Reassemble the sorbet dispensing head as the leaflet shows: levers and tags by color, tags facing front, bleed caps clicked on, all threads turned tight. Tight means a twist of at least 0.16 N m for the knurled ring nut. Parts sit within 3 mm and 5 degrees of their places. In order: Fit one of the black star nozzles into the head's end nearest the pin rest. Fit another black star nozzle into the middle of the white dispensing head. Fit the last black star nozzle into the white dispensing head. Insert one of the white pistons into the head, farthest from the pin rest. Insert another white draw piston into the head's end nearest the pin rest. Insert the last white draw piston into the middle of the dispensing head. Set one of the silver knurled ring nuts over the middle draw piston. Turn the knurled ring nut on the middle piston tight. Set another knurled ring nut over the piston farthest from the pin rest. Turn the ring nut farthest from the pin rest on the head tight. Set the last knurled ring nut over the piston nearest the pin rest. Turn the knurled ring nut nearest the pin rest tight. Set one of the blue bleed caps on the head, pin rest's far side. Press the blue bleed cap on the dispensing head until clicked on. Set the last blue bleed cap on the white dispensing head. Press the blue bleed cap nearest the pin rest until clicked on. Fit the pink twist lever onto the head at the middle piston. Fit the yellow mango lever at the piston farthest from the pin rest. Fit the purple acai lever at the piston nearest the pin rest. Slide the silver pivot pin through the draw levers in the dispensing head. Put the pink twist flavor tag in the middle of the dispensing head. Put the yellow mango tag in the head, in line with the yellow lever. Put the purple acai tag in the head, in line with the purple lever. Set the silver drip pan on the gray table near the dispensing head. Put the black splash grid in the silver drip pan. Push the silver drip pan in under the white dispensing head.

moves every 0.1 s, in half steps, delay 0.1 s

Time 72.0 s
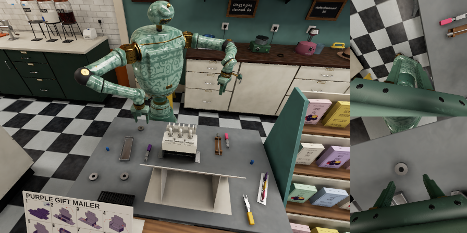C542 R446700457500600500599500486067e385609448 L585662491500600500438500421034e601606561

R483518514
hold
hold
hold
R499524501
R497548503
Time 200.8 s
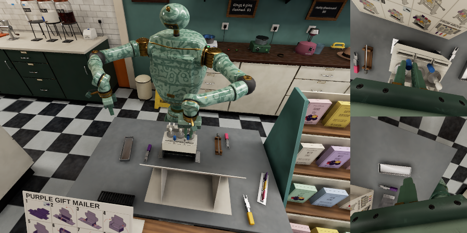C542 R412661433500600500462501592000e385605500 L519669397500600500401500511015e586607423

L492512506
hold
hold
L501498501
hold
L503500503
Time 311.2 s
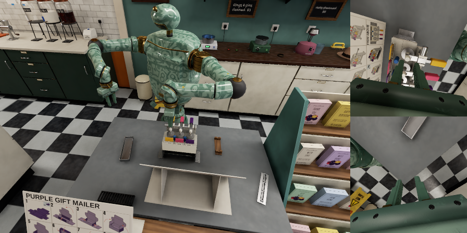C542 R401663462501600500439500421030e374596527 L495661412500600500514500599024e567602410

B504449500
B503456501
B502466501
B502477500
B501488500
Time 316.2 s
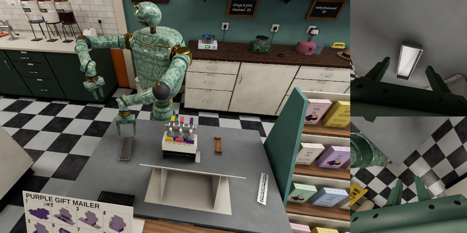C542 R378663478501600500439500421030e350596543 L427704431502592461600500504087e486619429

L501502499
L501520487
L503540477500502500500
L503544477
L501538482
L500534486
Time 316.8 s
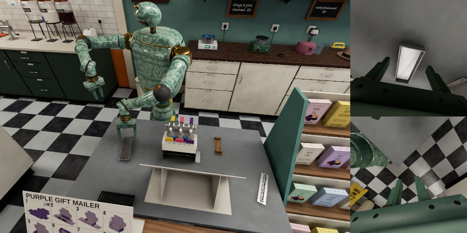C542 R378663478501600500439500421030e350596543 L427710427502592461600500504087e486624430

L501530487
L501518493
hold
hold
hold
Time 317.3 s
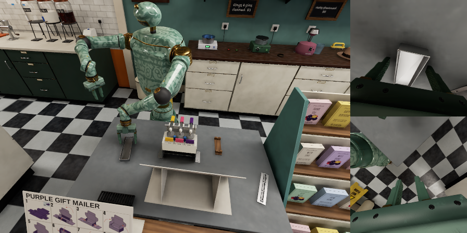C542 R378663478501600500439500421030e350596543 L428717424502592461600500504087e486628432

L500500500500500500466
hold
hold
hold
L501498501
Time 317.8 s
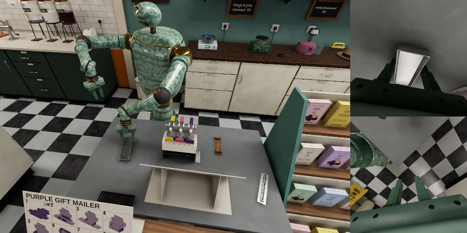C542 R378663478501600500439500421030e350596543 L428717424502592461600500503058e486628432

L501490501500500500494
L501480504
L500466511
L502454518
L502446524500506500500
L506448528500516500500
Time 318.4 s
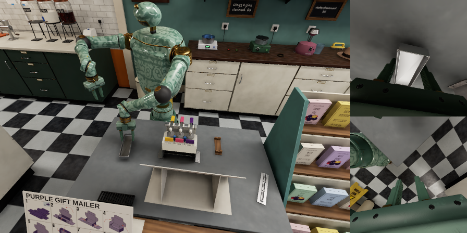C542 R378663478501600500439501421030e350596543 L428710427501592461600500503058e487624430

L514460531500534500500e523468483
L523470531500554500500
L527476532499568501500
L530480532499574501500
L533484532500578500500
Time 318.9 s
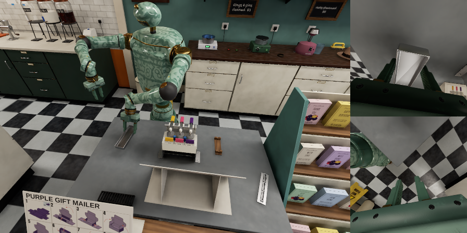C542 R378663478501600500439501421030e350596543 L431700435486592463594501466058e496617425

L533484535500578500500e566480487
L534482537500578500500e564474490
L536482535500578500500e564472493
L538482532500578500500e562472497
L538482529499578501500e558466498
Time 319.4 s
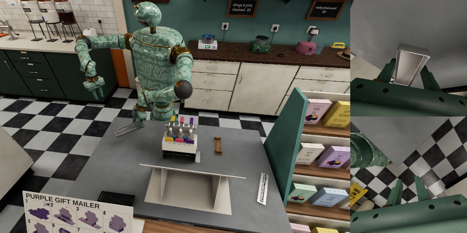C542 R378663478501600500439501421030e350596543 L440696444465592482547501411058e515612422

L541482529499580501500e559474502
L541482529500578500500e561490507
L541482527500578500500e555488507
L543482525499578501500e547496510
L545482525499578501500e537492508
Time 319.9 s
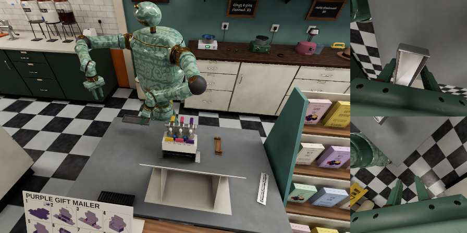C542 R378663478501600500439500421030e350596543 L451692452462592510475500403058e530606422

L548484525500580500500e523486506
L548486522500580500500
L548486519500580500500
L552490518500578500500
L552496515500578497500
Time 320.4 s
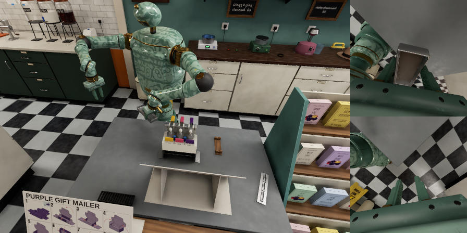C542 R378663478501600500439500421030e350596543 L464688458478592533416499445058e537603424

L552502512500580497500
L552508510500580500500
L555518507500580500500
L557528505501580499500
L555532501500578500500e487526499
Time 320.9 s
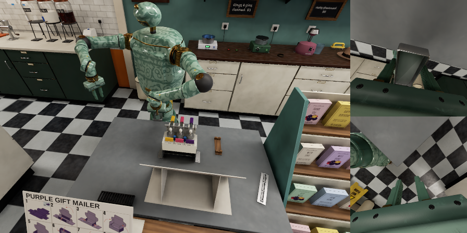C542 R378663478501600500439500421030e350596543 L478689461506592538401500516058e536604424

L555534498500578500500
L555536498500578500500
L555536495500578500500
L552534493500578500500e497530503
L551534491500578500500e503536506
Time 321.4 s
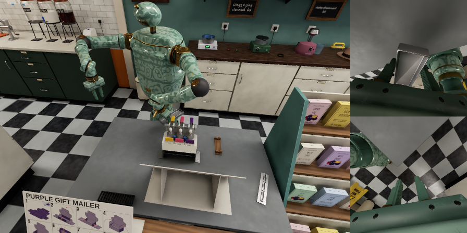C542 R378663478501600500439500421030e350596543 L493699461530592524438500578058e533611423

L551534491500578500500e507534507
L549534493500574500500e516538513
L540534494500562500500e520538514
L530534496500546500500
L516530498500526500500
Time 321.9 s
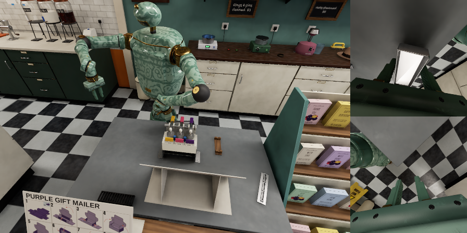C542 R378663478501600500439500421030e350596543 L505709459539592499502500600058e536621426

L506526500500510500500
L501524501
L500520500
L500516500
L500510500
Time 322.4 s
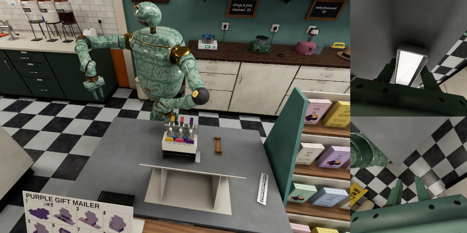C542 R378663478501600500439500421030e350596543 L508716458538592495514500599058e536625427

hold
L500506500500500500500
hold
hold
L500504500500500500518
L500500500
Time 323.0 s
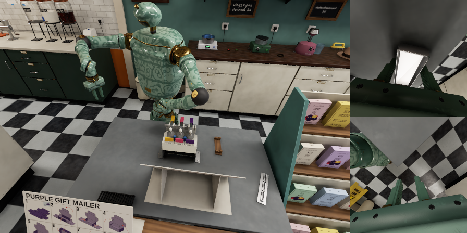C542 R378663478501600500439500421030e350596543 L508717458539592494514500599058e535626427

L501490501
L500474503
L494458503
L484448502500500503500
L459450502501500507500
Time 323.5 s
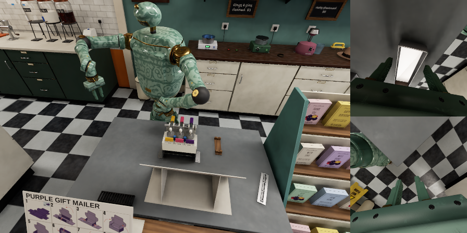C542 R378663478501600500439500421030e350596543 L507712458538592494514500599076e536623426

L434454502501500510500
L414458499503500514500
L402460491503500520500
L406458472503500523500
L420454452503500523500
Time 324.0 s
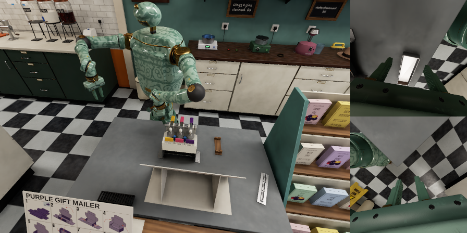C542 R378663478501600500439500421030e350596543 L489700458527596496514500599076e528617423

L439452431504500524500
L458454417504500524500
L480458410504500521500
L494464410502500518500
L502474426500500514500
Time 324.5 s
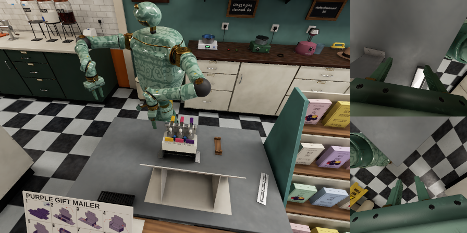C542 R378663478501600500439500421030e350596543 L474688439507600500514499599076e537610424

L505482449500500508500
L504490473
L503498491499500501500
L500500500
hold
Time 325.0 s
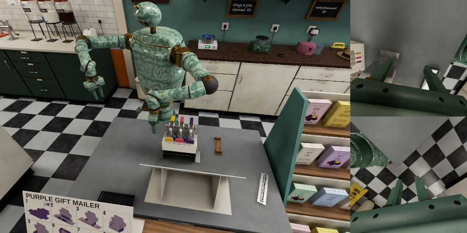C542 R378663478501600500439500421030e350596543 L475684427500600500514500599076e544609426

hold
B500502494
B499505484
B499509472
B499513461
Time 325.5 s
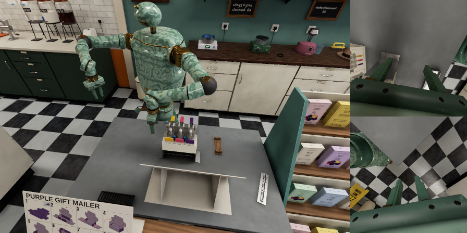C542 R377663481501600500436501423030e351596545 L472684426500600500517500598076e543609425

B499516450
B499518442
B499521434
B499523428
B500524424
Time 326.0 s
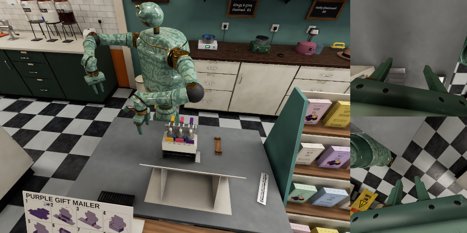C542 R373663497501600500422500438030e360596564 L455684424500600500537500593076e525609409

B500525421
B499526420
B499525421
B499524425
B499522429
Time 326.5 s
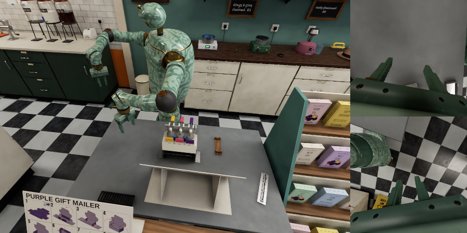C542 R373663520501600500407500463030e380596588 L431684427500600500563500578076e493609392

B499520436
B499518444
B499515453
B500512463
B500508475
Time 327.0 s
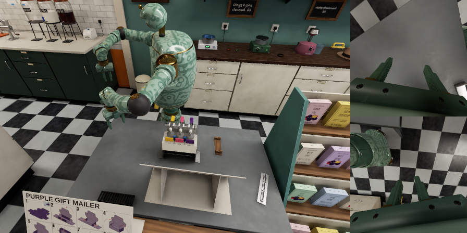C542 R377663537500600500401500484030e400596603 L414684433500600500578500563076e466609386

B500504487
hold
hold
hold
hold
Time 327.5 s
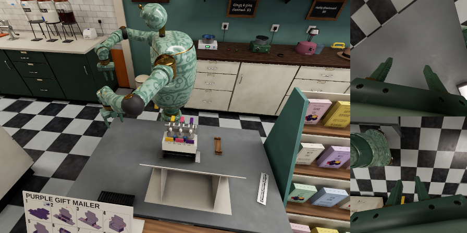C542 R378663540500600500401500487030e404596605 L411684435500600500580500560076e460609386

L503502489500486500500
L508504474500470500500
L512506456500452500500
L514508443500436500500
L517512435500426500500
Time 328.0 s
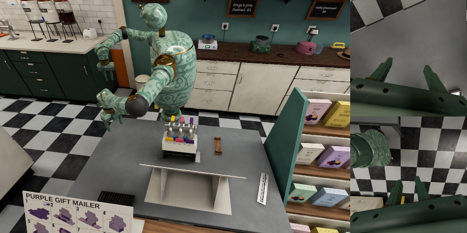C542 R378663539501600500401500487030e404596605 L413685428500600500561500579076e464608384

L518512433500424500500
L518510433500424500500
L515510433500424500500
L515512433500424500500
L517512432499424499500
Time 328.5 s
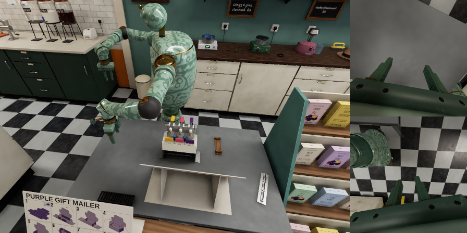C542 R378663539501600500401500487030e404596605 L417688410500600500494500600076e477608380

L518510433499424499500
L517510435500424500500
L517510435500424500500
L517512432500424500500
L517512432500424500500
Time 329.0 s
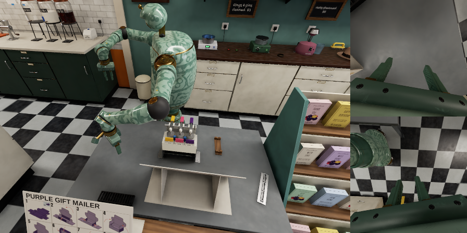C542 R378663539501600500401500487030e404596605 L422692392500600500430500572076e486608379

L517510432500424500500
L517510432499424499500
L515510433499424499500
L517512435500424500500
L518512433500424500500
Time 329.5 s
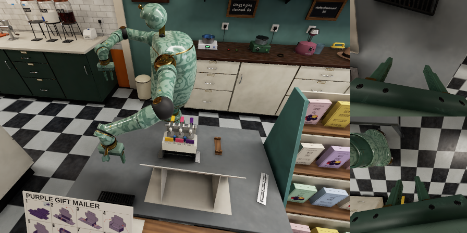C542 R378663539500600500401500487030e404596605 L426695374500600500400500508076e490607379

L518510433500426500500
L515510433499424499500
L515510433499424499500
L515512433500424500500
L517512432499424501500
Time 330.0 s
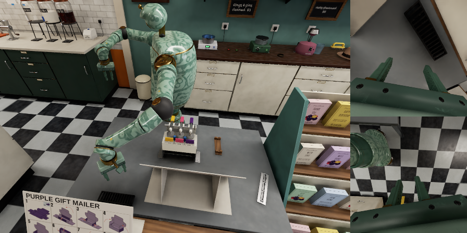C542 R378663539500600500401500487030e404596605 L431698356500600501419501441076e490608379

L517510432497424500500e480502500
L517510435499426499500e470504502
L514508438500432500500
L514508452500446500500
L510506467500462500500
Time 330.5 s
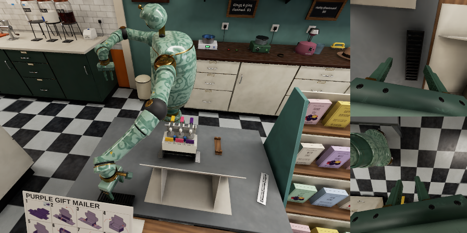C542 R378663539500600500401500487030e404596605 L435701338500600500474500403076e484610379

L506502483499480499500
hold
hold
hold
hold
hold
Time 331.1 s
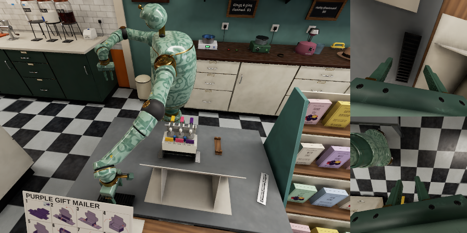C542 R378663539500600500401500487030e404596605 L436701335500600500486500401076e481611380

hold
L501534504500502503500
L501568507
L501574504
L501556501
L503530500
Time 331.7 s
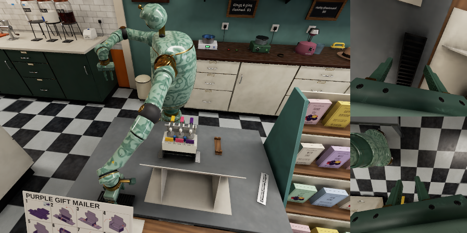C542 R378663539501600500401500487030e404596605 L436714336499600500485500401076e476617381

hold
hold
hold
L500500500500500500467
hold
hold
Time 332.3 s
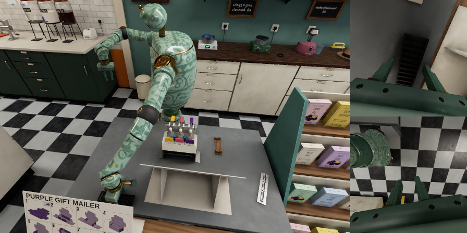C542 R378663539501600500401500487030e404596605 L436716336499600500485500401055e474620382

hold
L501498501
L501488501500502500495
L500476500
L500454500500500500500
L500432500
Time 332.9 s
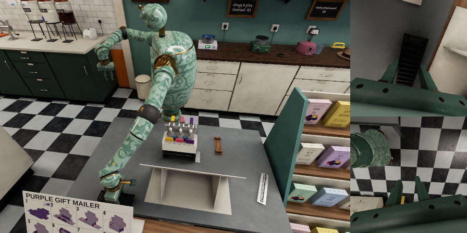C542 R378663539501600500401500487030e404596605 L436714336499600500485500401047e475618382

L500416500
L500410500
L500406500
L501406501
L501406501
